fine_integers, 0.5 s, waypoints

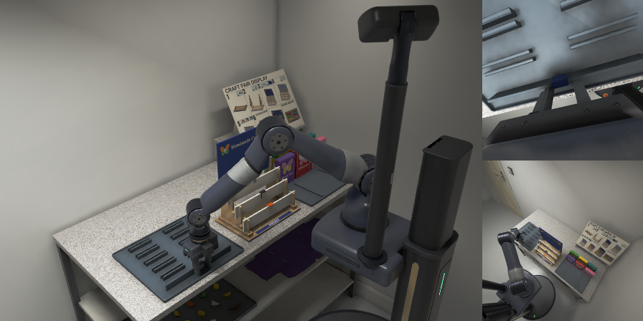R 374 467 821, 0 0 -100, 0 -100 0, 38. Base. Camera -543 1163 1821, 64 -62 -46, -70 -71 -2
37442,46745,82107,31401,-42,-28,3814,0,0,0

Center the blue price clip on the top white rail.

37392,46812,82138,31375,-150,36,2378,1,-11,0
